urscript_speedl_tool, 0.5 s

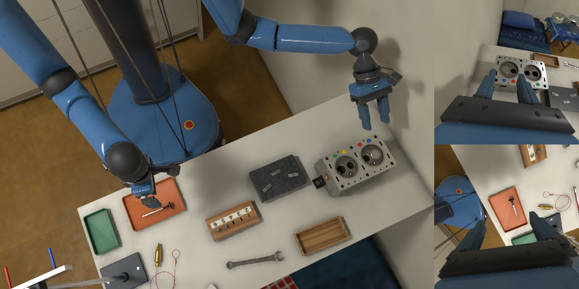R -183 982 196, 10 99 -6, 20 -8 -98, 94. L 428 962 371, 30 61 -74, -93 0 -37, 46. Base. Camera 1152, -1 95 30, 100 1 0

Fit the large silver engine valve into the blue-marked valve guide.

halt
